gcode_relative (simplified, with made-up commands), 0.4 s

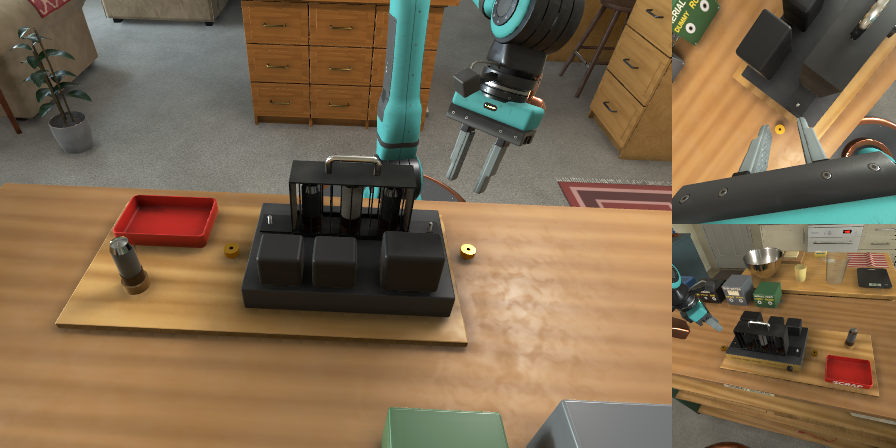R 563 121 162, 28 -16 -95, -51 -86 0, 35. Base. Camera 1117 36 547, -72 -14 -68, -21 98 2

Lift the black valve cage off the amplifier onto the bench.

G91 G1 X16.6 Y-84.8 Z49.8 A5.8 B7.8 C-24.9 S34.7
